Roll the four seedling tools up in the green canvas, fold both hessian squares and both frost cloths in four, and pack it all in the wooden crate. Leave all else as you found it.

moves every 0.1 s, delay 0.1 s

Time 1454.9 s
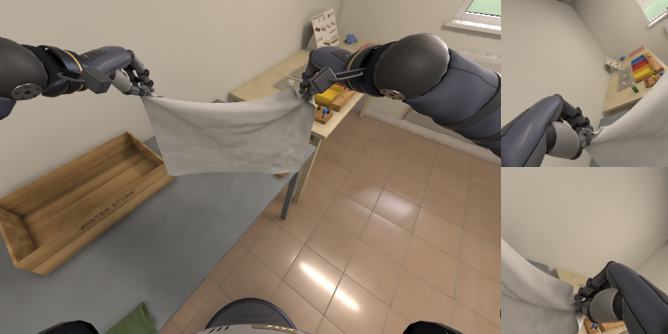C550 R534556360486588545473453584000t515540625i523551626m503550626r488547622l473549609e620553294 L441556360513588545476547415000t515456622i522446625m504445624r487449622l472447610e369553270 E500550

hold
hold
hold
hold
hold
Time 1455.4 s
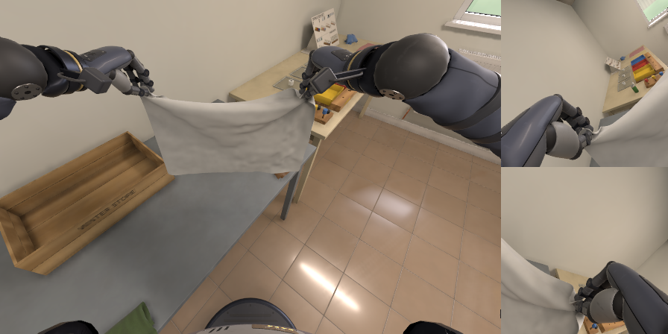C550 R534556360486588545473453584000t515540625i523551626m503550626r488547622l473549609e620553294 L441556360513588545476547415000t515456622i522446625m504445624r487449622l472447610e369553270 E500550

hold
hold
hold
hold
hold
hold
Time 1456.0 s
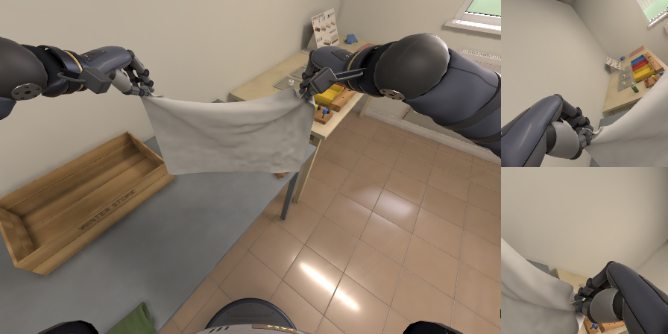C550 R534556360486588545473453584000t515540625i523551626m503550626r488547622l473549609e620553294 L441556360513588545476547415000t515456622i522446625m504445624r487449622l472447610e369553270 E500550

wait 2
R500501500 L500501500
R500505500e500505500 L500505500e500505500
R500512500e500512500 L500512500e500512500
R500519500e500518500 L500519500e500518500
R500524500e501523499 L500524500e500522499
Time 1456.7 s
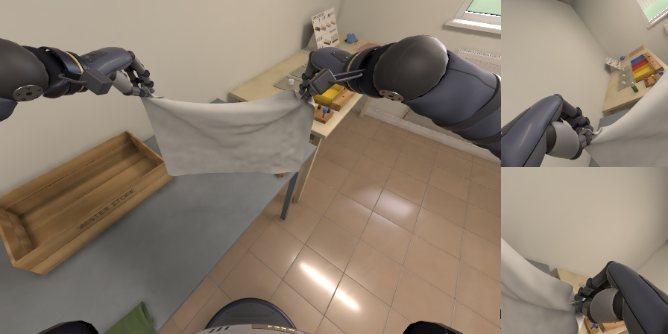C550 R534557360486588545473453584000t515540625i523551626m503550626r488547622l473549609e620554295 L441556360513588545476547415000t515456622i522446625m504445624r487449622l472447610e369554270 E500550

R500522500e501521499 L500522500e500519499
R500517500e500517500 L500518500e500517500
R500518499e500518500 L500518499e500518500
R500519499e500519500 L500518499e500519500
R500519500e500519500 L500518500e500519500
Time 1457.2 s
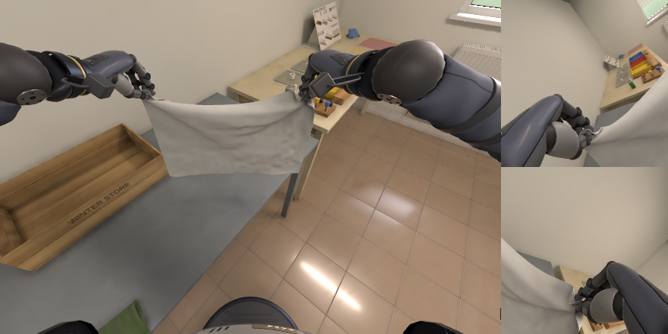C550 R533558360486588545473453584000t515540625i523551626m503550626r488547622l473549609e620555294 L441558360513588545476547415000t515456622i522446625m504445624r487449622l472447610e369555270 E500550

R500517500e500518500 L500517500e500518500
R500515500e500515500 L500515500e499515500
R500514500e500516501 L500514500e500516501
R501510500e499514501 L500510500e501516503
hold
